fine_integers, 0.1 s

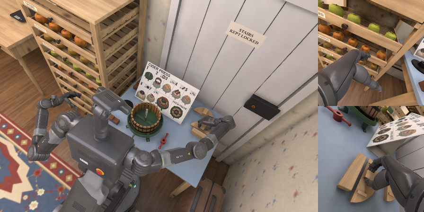R 572 -443 36, 2 5 -100, 7 100 5, 25, tips 16 26 124, 24 67 125, 6 66 125, -9 40 59, -21 40 54. L 282 435 23, 41 -71 -57, -86 -50 0, 96, tips 15 12 123, 21 -106 124, 4 -106 125, -13 -107 122, -28 -104 102. Base. Camera -195 -322 1225, 53 17 -83, 47 -87 13
57204,-44332,3564,1079,31197,834,2515,1552,2630,12407,2369,6656,12506,592,6634,12529,-950,4037,5928,-2116,3962,5401,28191,43550,2304,21161,-12181,11018,9600,1504,1197,12309,2111,-10564,12424,400,-10617,12530,-1256,-10691,12154,-2815,-10436,10223,0,0,0

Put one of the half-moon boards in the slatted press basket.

57178,-44253,5949,1079,31195,837,1058,1640,4133,11995,2276,5863,12303,564,5833,12246,-956,4050,5809,-2077,3984,5341,28215,43541,2303,21156,-12180,11028,9600,1502,1195,12310,2111,-10563,12425,400,-10616,12531,-1257,-10692,12154,-2816,-10435,10223,-8,10,-1
